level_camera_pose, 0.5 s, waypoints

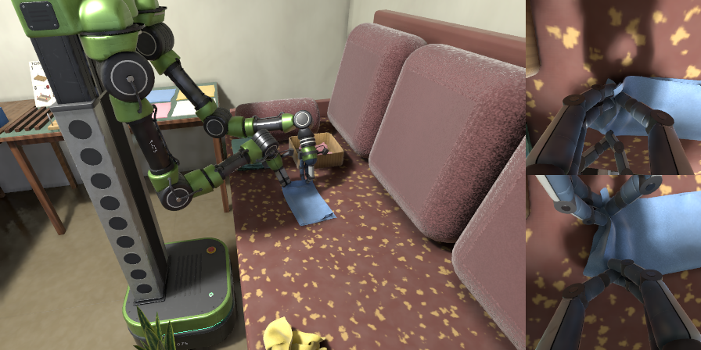R 54 717 1034, 39 92 -3, 19 -11 -98, 0, tips 0 2 142, 12 1 146, -12 5 144. L 140 720 1056, -4 100 1, 26 2 -96, 0, tips 0 11 144, 12 -3 146, -12 -4 147. Base. Camera 1454, -3 55 84, 100 5 0
R514679509539592497519489402000t500500500i500500500m500500500 L535680514496600501526502404000t500500500i500500500m500500500 B500500500

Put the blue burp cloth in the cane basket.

R514674508539592497519489402000t500506496i500493496m500495498 L535674513496600501526502404000t500476487i500518490m500522487
